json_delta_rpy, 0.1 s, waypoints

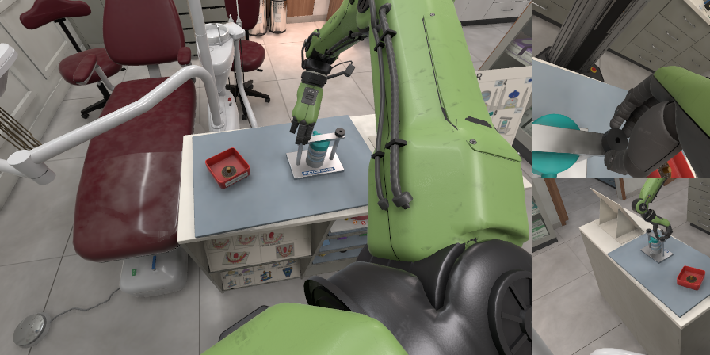R 479 -380 155, 10 6 -99, -69 72 -2, 23, tips 15 27 124, 24 66 125, 7 65 125, -10 40 66. Base. Camera 113 -38 626, 50 -30 -81, -52 -86 0

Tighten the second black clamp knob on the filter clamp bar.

{"arm": {"position": {"x": 0.4, "y": 0.0, "z": -0.1}, "rotation": {"roll": -0.1, "pitch": -0.1, "yaw": -0.2}, "grip": 0.07, "thumb": {"thumb_x": 1.0, "thumb_y": 10.0, "thumb_z": -3.0}, "index": {"index_x": -1.0, "index_y": -5.0, "index_z": -2.0}, "middle": {"middle_x": -1.0, "middle_y": -4.0, "middle_z": -2.0}, "ring": {"ring_x": 0.0, "ring_y": 0.0, "ring_z": -1.0}}, "base": {"forward": 0.0, "left": 0.1, "turn_left": 0.0}}
